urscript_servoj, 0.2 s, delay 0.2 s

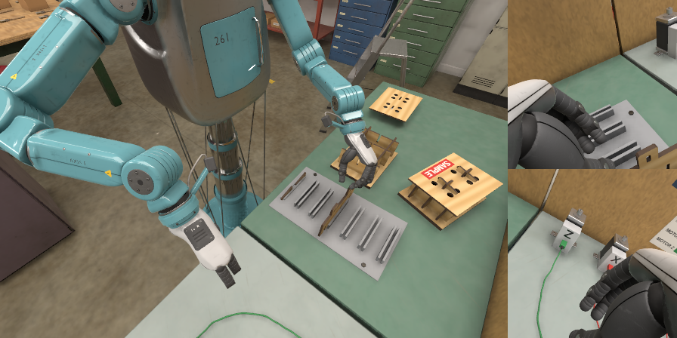R joints 15 68 -27 108 43 -55 53, 451 -397 1116, 3 14 -99, 97 -26 0, 23, tips 15 28 124, 21 65 126, 4 66 125. L joints 32 8 -42 78 19 -54 48, 525 2 1040, -2 -41 -91, -100 2 1, 17, tips 15 -30 124, 21 -62 125, 4 -63 125. Torso joints 553. Base. Camera 622 -494 1587, -45 49 -74, 75 66 -2
servoj([0.2654, 1.1799, -0.4785, 1.8921, 0.7466, -0.9665, 0.9244]) # right
rq_move(195) # right
set_thumb([0.015, 0.028, 0.124]) # right
set_index([0.021, 0.065, 0.126]) # right
set_middle([0.004, 0.066, 0.125]) # right
servoj([0.5560, 0.1391, -0.7382, 1.3527, 0.3314, -0.9455, 0.8322]) # left
rq_move(209) # left
set_thumb([0.015, -0.030, 0.124]) # left
set_index([0.021, -0.062, 0.125]) # left
set_middle([0.004, -0.063, 0.125]) # left
set_torso([0.553])
set_base([0.000, 0.000, 0.0000])

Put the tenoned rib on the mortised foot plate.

servoj([0.2639, 1.1812, -0.4779, 1.8913, 0.7487, -0.9635, 0.9237]) # right
servoj([0.5509, 0.0508, -0.7522, 1.1250, 0.2823, -0.7589, 0.8232]) # left
set_thumb([0.015, -0.031, 0.124]) # left
set_index([0.021, -0.063, 0.125]) # left
set_base([0.000, 0.000, -0.0001])
